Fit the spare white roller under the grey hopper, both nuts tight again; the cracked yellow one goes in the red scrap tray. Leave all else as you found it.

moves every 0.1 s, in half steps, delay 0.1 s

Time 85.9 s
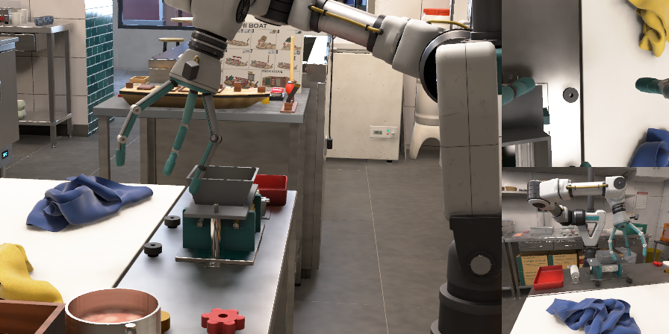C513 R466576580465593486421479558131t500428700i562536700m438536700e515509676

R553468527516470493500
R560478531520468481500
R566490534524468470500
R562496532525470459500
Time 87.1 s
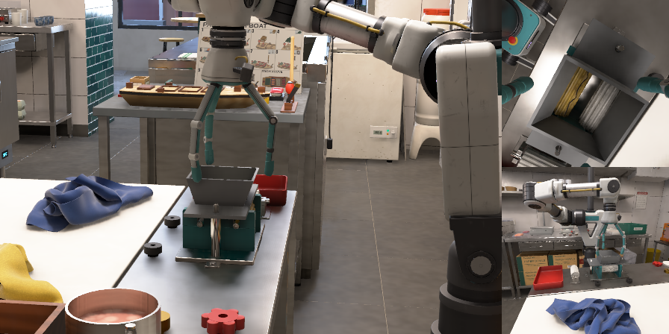C513 R491580595500600500401500511133t500427700i562537700m437537700e516511680

R502514497t500510500i491494500m509495500
Rt500510500i491494500m509495500
Rt500511500i490494500m509495500
Rt500511500i499500500m499500500
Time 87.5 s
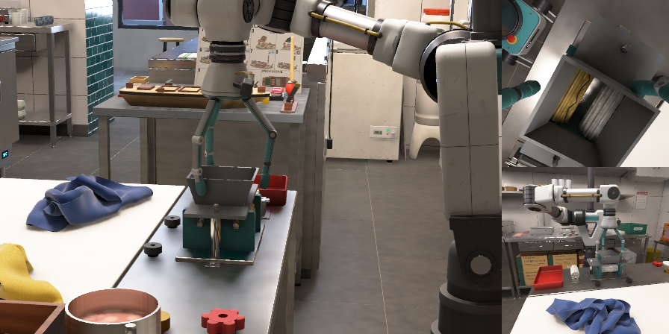C513 R491584595500600500401500511113t500437700i554531700m445532700e515513680

Rt500500499i497499500m503499500
Rt500502500i489495500m511495500
Rt500509499i479489499m521489499
Rt500515499i475487498m525486498
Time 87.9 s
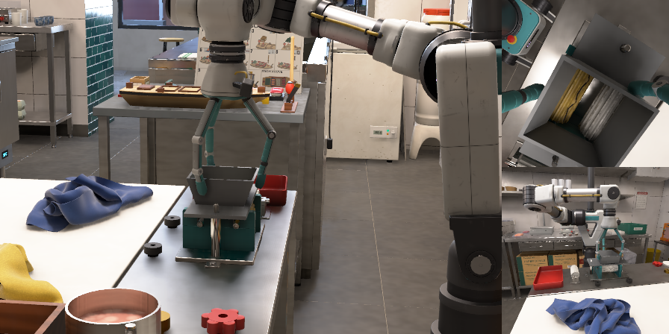C513 R491584595500600500401500511107t500443699i553529700m446530700e515513680

Rm525488498
Rt500510499i475488498
Rm525488499
R502488497t500509500
R502478497m526488498
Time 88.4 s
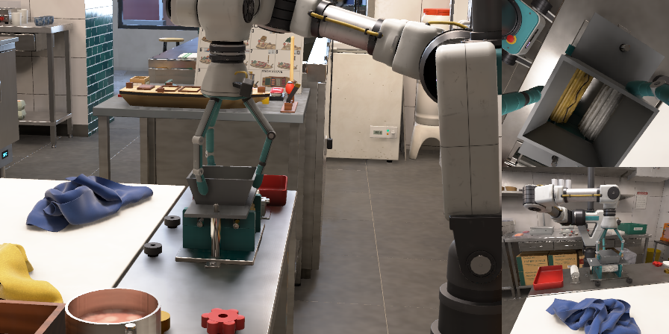C513 R491584595499600500401500511102t500448699i552528700m447529700e515513680

R502468497
R504462497
R504460497i474489498m526489499
R503460499
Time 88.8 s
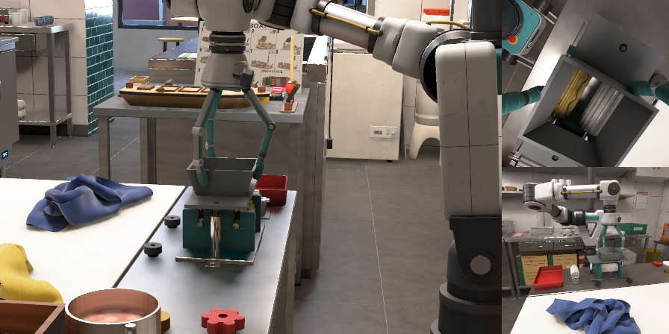C513 R491580595500600500401500511102t500448699i552528700m447529700e516512680

R501470498
hold
hold
Ri474490498m526490498
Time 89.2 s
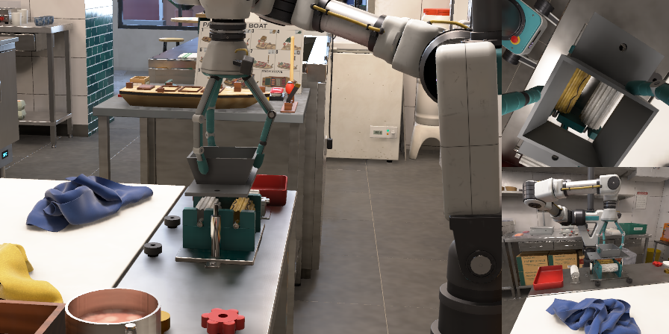C513 R491576595500600500401500511102t500448699i552528700m447529700e516509680

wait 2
R501492487500510500500
R498488471500520500500
R494486444500538500500i473491498m526491498
R490488419502550501500
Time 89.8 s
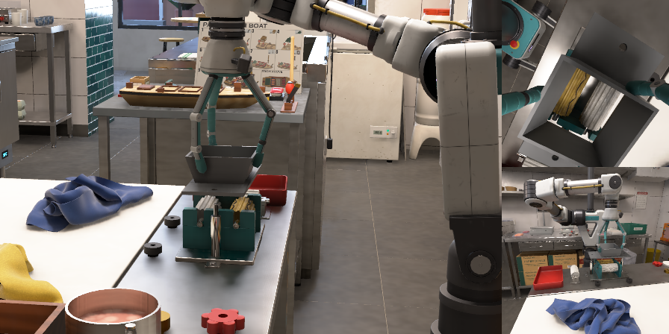C513 R490575593500600500402500517102t500448699i552528700m447529700e516509678

R487492395502564501500e470472406
R487494379502572501500e471468388
R487496371502578501500
R485500370502580501500
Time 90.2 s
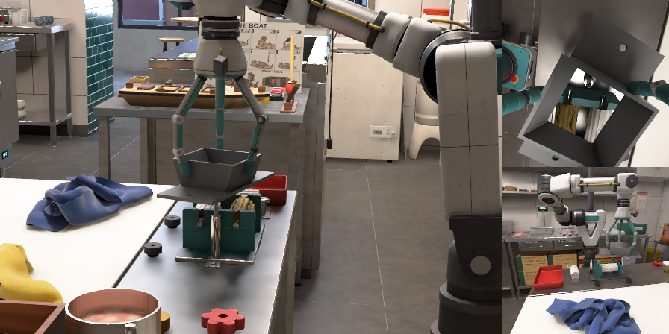C513 R488574576500600501414500552102t500448699i552528700m447529700e511504663

R484514372499584502500
R484528377499590502500
R488552390501596503500i472492498m527491498
R489572405501600503500
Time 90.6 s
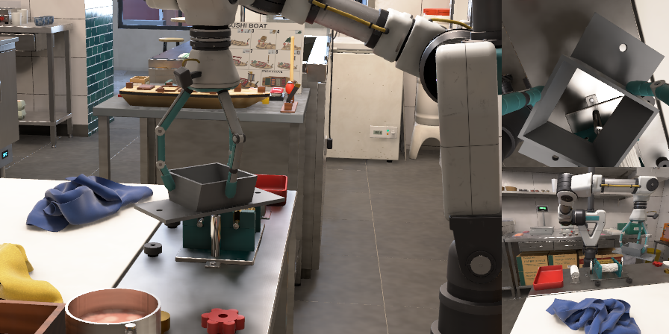C513 R486577555501600502450499586102t500448699i552528700m447529700e508502642

R494594433501594503500e491528429
R496602457500584504500e491532454
R500598479500558504500
R501582494499534502500m527492498
